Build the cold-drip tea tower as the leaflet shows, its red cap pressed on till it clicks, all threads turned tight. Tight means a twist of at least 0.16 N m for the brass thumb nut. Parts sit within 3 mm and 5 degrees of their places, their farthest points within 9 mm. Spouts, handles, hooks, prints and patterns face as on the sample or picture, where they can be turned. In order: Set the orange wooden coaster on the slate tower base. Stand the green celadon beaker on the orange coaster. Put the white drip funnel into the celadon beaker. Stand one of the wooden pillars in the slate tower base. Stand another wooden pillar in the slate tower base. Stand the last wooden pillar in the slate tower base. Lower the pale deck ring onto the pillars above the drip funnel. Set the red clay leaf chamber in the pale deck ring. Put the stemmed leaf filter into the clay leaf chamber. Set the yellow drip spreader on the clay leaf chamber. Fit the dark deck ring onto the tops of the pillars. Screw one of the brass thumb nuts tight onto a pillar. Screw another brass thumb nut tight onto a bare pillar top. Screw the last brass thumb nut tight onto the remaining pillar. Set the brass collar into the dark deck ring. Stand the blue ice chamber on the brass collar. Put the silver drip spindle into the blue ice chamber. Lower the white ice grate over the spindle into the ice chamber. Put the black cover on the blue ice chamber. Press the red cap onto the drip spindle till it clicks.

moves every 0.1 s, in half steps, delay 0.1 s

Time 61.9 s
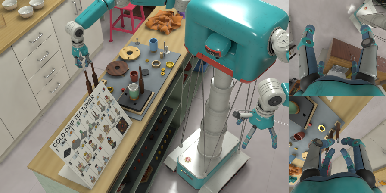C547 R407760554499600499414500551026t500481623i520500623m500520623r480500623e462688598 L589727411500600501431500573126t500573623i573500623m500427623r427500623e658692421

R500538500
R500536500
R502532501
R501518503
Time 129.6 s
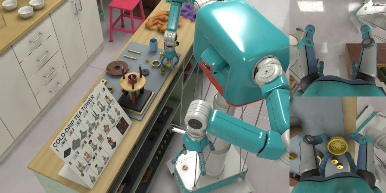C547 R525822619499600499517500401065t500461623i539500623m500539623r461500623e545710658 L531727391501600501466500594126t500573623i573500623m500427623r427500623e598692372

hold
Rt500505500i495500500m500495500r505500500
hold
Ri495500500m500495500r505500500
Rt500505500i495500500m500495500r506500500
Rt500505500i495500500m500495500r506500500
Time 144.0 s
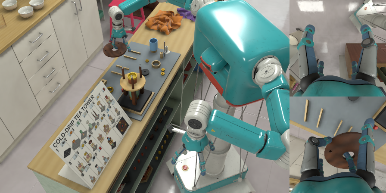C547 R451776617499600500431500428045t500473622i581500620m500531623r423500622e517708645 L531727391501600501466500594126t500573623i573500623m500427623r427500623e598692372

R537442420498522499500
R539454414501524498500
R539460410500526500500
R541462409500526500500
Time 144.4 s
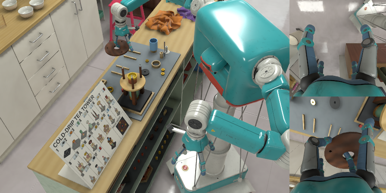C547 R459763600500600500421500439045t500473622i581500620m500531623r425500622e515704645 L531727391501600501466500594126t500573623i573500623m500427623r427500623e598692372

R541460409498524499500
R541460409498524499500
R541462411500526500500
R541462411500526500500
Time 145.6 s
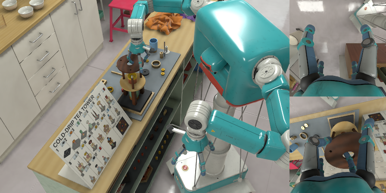C547 R481755549501600500401501484045t500473622i581500620m500531623r425500622e495712619 L531727391501600501466500594126t500573623i573500623m500427623r427500623e598692372

hold
hold
hold
hold
hold
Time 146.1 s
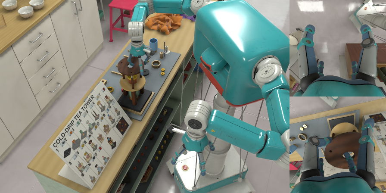C547 R482757549501600500401501484045t500473622i581500620m500531623r425500622e495714620 L531727391501600501466500594126t500573623i573500623m500427623r427500623e598692372

hold
R501506503500500504500
R502514505499498506500
R503516503
R502516501
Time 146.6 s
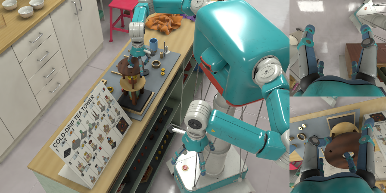C547 R482759550499600500401499483045t500473622i581500620m500531623r425500622e496714620 L531727391501600501466500594126t500573623i573500623m500427623r427500623e598692372

R502518501
R502518501
R502516501
R502514501
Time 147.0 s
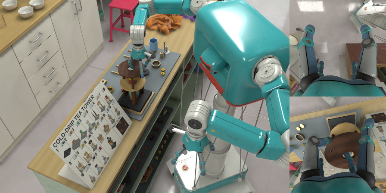C547 R482764550498600500402498483045t500473622i581500620m500531623r425500622e496717621 L531727391501600501466500594126t500573623i573500623m500427623r427500623e598692372

R502508501
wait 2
Rt500517493i502500499m500472488
Rt500499500i501500500m500499500
Rt500499500m500501500
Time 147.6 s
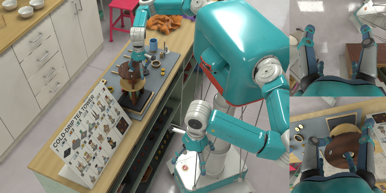C547 R482765550498600499402498483045t500472622i581500620m500531623r425500622e497718621 L531727391501600501466500594126t500573623i573500623m500427623r427500623e598692372

Rt500498500m500502500
Rt500497500m500503500
Rt500494500i504500497m500505500r494500497
Rt500493500i509500494r488500493
Ri511500492m500502500
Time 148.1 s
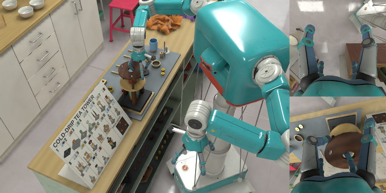C547 R482765550498600500402498483055t500468623i582500620m500535623r424500622e497718621 L531727391501600501466500594126t500573623i573500623m500427623r427500623e598692372

Rr489500493
Rt500499501i505500496r489500492
R500490500r491500493
R500478500
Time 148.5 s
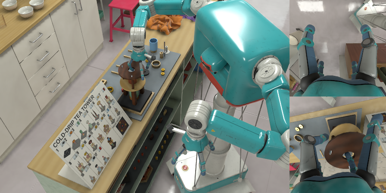C547 R482765550498600500402498483062t500462623i590500614m500538623r410500614e497718621 L531727391501600501466500594126t500573623i573500623m500427623r427500623e598692372

R500468500i503500497r497500497
R502464501i503500497
R502472501i503500497r499500499
hold
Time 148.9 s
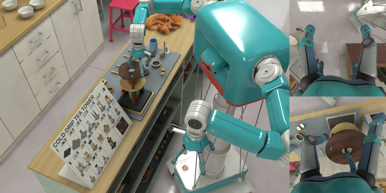C547 R482760550498600499402498483062t500462624i592500612m500538623r405500609e496715621 L531727391501600501466500594126t500573623i573500623m500427623r427500623e598692372

hold
hold
Rt500498500i502500498m500502501r501500501
Rt500490502i497500502m500510502r506500505
Rt500480503i489500507m500523503r515500511
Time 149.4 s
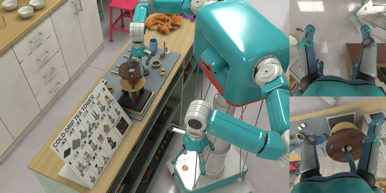C547 R482759550498600500402498483067t500460624i590500614m500540624r405500609e496714621 L531727391501600501466500594126t500573623i573500623m500427623r427500623e598692372

Rt500471500i485500509m500530500r520500513
Ri487500506m500526497r518500510
Rt500484497i493500503r512500506
Rt500492498i498500500m500507498
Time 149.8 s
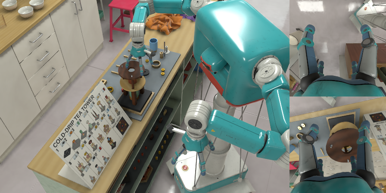C547 R482759550498600500402498483122t500433625i573500624m500568624r423500621e496714621 L531727391501600501466500594126t500573623i573500623m500427623r427500623e598692372

Rt500496499i502500498
Ri503500498
R500486504t500511500i495500497m500491500r509500500
R501466507t500512500i492500497m500488500r513500500
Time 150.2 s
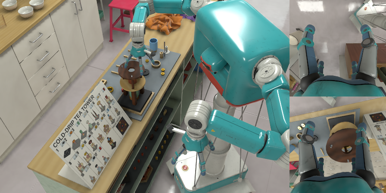C547 R482759550498600500402498483126t500427623i569500626m500573623r427500623e496714621 L531727391501600501466500594126t500573623i573500623m500427623r427500623e598692372

R503464529t500511500m500489500r512500500
R507486564500496500500t500508499i496500497m500490499r511500499
R510510589500494500500t500506500i492500499m500489500r511500500
R510526598500494500500t500505500i489500500m500489500r512500500
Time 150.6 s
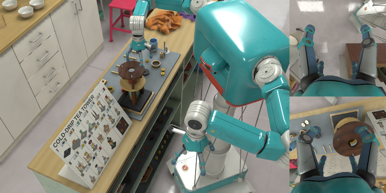C547 R482755559498600500402498481103t500442623i559500623m500558623r443500623e499710627 L531727391501600501466500594126t500573623i573500623m500427623r427500623e598692372

R509534595500494500500t500506500i489500500m500488500r513500500
R509536595500494500500t500507500i489500500m500488500r512500500
R509536595500496500500t500507500i489500500m500488500r512500500
R508536597500496500500t500507500i488500500m500488500r512500500
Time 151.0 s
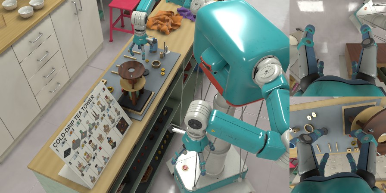C547 R484762579498600499403498477082t500449623i547500623m500544623r457500623e514703643 L531727391501600501466500594126t500573623i573500623m500427623r427500623e598692372

R509536595500494500500t500508500i488500500m500488500r512500500
R509534595500494500500t500508500i488500500m500488500r512500500
R509534595500494500500t500511500i487500500m500488500r511500500
R511536596500494500500t500512500i492500500m500494500r505500500
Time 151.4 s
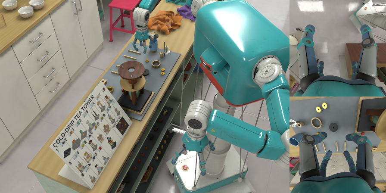C547 R486770600498600499404498473059t500458624i533500624m500531623r470500623e527690651 L531727391501600501466500594126t500573623i573500623m500427623r427500623e598692372

R510540594500494500500t500513500i494500500m500495500r504500500
R509544591500496500500t500508499i498500499m500498499
R509554585502496501500t500509497i484500495m500485495r515500495
R508566573502496501500t500504500i498500500m500499500r501500500
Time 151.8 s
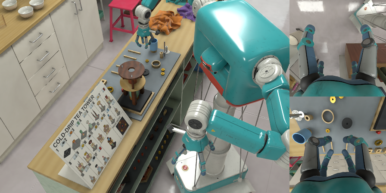C547 R487780619498600499405498469040t500472623i526500623m500525623r475500623e533681652 L531727391501600501466500594126t500573623i573500623m500427623r427500623e598692372

R508580558500496500500t500507498i490500497m500491497r510500496
R505590544501496498500t500515494i482500491m500483491r517500491
R503594528t500500501i504500501m500504501r495500501
R502596512r490500504e489586500 Le500502500
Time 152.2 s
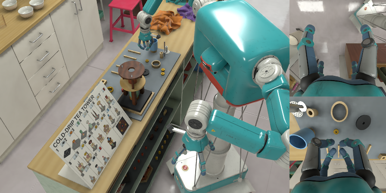C547 R488798631499600499406499467014t500484619i511500618m500511618r489500618e533690654 L531727391501600501466500594126t500573623i573500623m500427623r427500623e598692372

R501586503m500514506
R498564499
R500538500
R502516501
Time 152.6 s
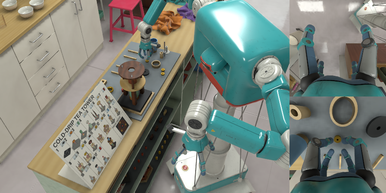C547 R488815631499600499406499467034t500476623i523500623m500523623r477500623e532706654 L531727391501600501466500594126t500573623i573500623m500427623r427500623e598692372

hold
hold
R501496498
hold
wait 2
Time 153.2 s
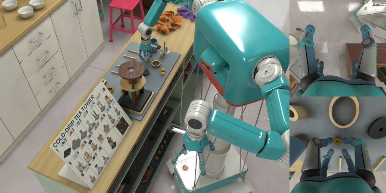C547 R488816631499600500406499467035t500476623i524500623m500524623r476500623e532708654 L531727391501600501466500594126t500573623i573500623m500427623r427500623e598692372

R503510499
R503522499
R503528499498498499500
R502524501
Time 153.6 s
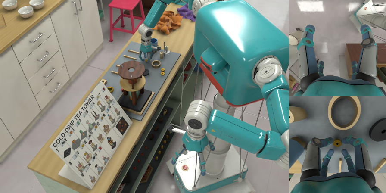C547 R488819631499600499406499467035t500476623i524500623m500524623r476500623e532710653 L531727391501600501466500594126t500573623i573500623m500427623r427500623e598692372

R503514499
hold
R502498501
hold
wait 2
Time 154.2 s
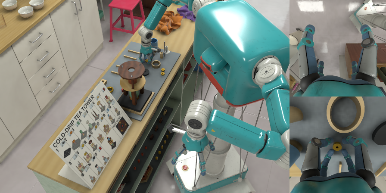C547 R488822631499600499406499466035t500476623i524500623m500524623r476500623e531714653 L531727391501600501466500594126t500573623i573500623m500427623r427500623e598692372

Rt500506500i496500500m500495500r505500500
hold
Rt500506500i496500500m500494500r505500500
Rt500505500i496500500m500494500r506500500
Rt500504500i496500500m500495500r505500500
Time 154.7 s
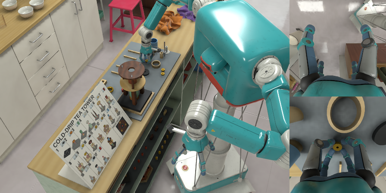C547 R488822631499600499406499466024t500482623i520500623m500519623r481500623e531714653 L531727391501600501466500594126t500573623i573500623m500427623r427500623e598692372

Ri496500501
Rt500505498i495500498m500492497r507500497
Rt500513493i484500491m500481489r518500490
R500488500t500517490i479500487m500476485r523500486
R500466500t500512494i487500493m500483491r516500491
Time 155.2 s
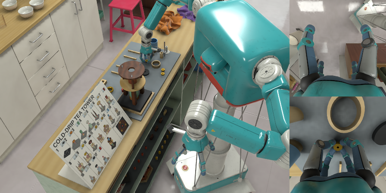C547 R488822631499600499406499466019t500485623i516500623m500517624r484500623e531714653 L531727391501600501466500594126t500573623i573500623m500427623r427500623e598692372

R499440497499496502500t500508496i492500496m500488494r512500494
R499414493499490502500
R498410480500468500500r511500495
R498424460500438500500i490500496m500487494
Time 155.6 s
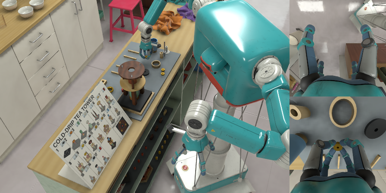C547 R488810630498600499407498463018t500485623i516500622m500516623r484500623e532703654 L531727391501600501466500594126t500573623i573500623m500427623r427500623e598692372

R494440443500416500500
R494450439500408500500t500509495i490500495r512500494
R494454439500408500500
R495454437500408500500
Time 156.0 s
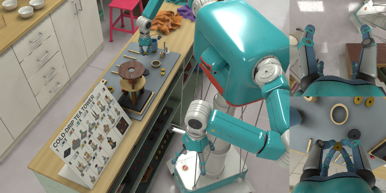C547 R487796618499600499448498415018t500485623i516500622m500516623r484500623e530695653 L531727391501600501466500594126t500573623i573500623m500427623r427500623e598692372

R495454437500408500500
R496456437500406500500t500510495i489500494m500485492r514500493
R496456439500406500500t500511495i488500494m500484492
R494454439500408500500r515500492
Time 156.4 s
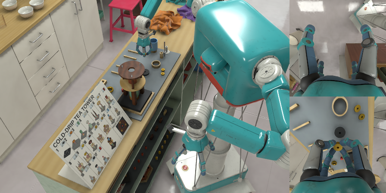C547 R486788606499600499506499400018t500485623i516500622m500516623r484500623e528695652 L531727391501600501466500594126t500573623i573500623m500427623r427500623e598692372

R495454437500408500500
R496454439500408500500
R496454437500408500500r514500493
R496454437500408500500
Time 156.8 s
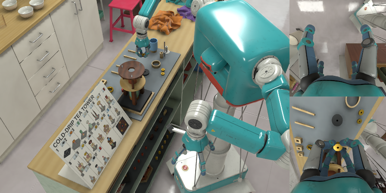C547 R485777592499600499574500432018t500485623i516500622m500516623r484500623e521699649 L531727391501600501466500594126t500573623i573500623m500427623r427500623e598692372

R494456439500408500500t500510495i489500495m500485493
R494456439500408500500
R496454437500406500500
R496454437498406499500e457506464
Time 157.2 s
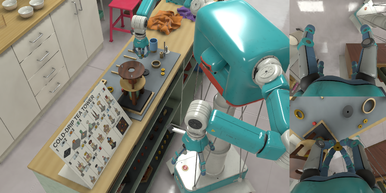C547 R484769580500600500599500485018t500485623i516500622m500516623r484500623e515702644 L531727391501600501466500594126t500573623i573500623m500427623r427500623e598692372

R496454437497406501500i490500495r513500494
R496454437499408502500m500486493
R496454437500408500500
R496456439500410500500
